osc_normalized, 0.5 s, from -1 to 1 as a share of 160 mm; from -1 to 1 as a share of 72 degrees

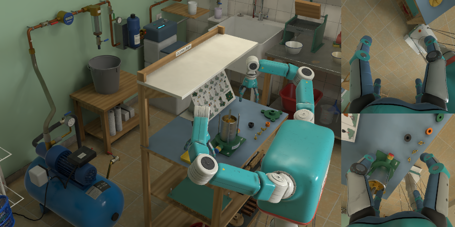R 406 -477 272, 1 0 -100, -92 39 -1, 114, tips 0 -64 123, 64 0 123, 0 64 123, -64 0 123. L 416 179 312, 0 0 -100, 0 -100 0, 126, tips 0 73 123, 73 0 123, 0 -73 123, -73 0 123. Base. Camera -155 1532 1486, 39 -74 -55, -88 -47 0

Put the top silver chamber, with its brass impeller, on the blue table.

[0.249, 0.696, 0.048, 0.000, 0.000, 0.000, -0.81, 0.000, 0.000, 0.000, 0.000, 0.000, 0.000, 0.000, 0.000, 0.000, 0.000, 0.000, 0.000, 0.000, 0.000, 0.000, 0.000, 0.000, 0.000, -1.00, 0.000, 0.000, 0.000, 0.000, 0.000, 0.000, 0.000, 0.000, 0.000, 0.000, 0.000, 0.000, 0.000, 0.000, 0.000]
